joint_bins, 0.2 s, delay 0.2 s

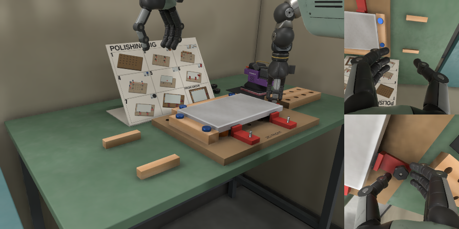R joints 93 36 -124 109 -58 -9 -156, 453 -199 59, 1 0 -100, 71 -70 1, 42, tips 0 -32 146, 23 26 146, 0 28 147, -23 28 147. L joints 138 67 -128 134 -84 17 72, 380 331 305, 0 0 -100, -19 98 0, 54, tips 0 37 145, 23 -35 146, 0 -35 146, -23 -35 146. Torso joints 872. Base. Camera -337 654 405, 83 -43 -36, -45 -89 0

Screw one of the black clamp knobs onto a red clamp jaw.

128 128 128 128 128 128 128 47 128 134 128 128 122 127 128 122 128 128 122 128 128 128 128 128 128 128 128 110 128 128 128 128 128 128 128 128 128 128 128 128 128 128 128 128
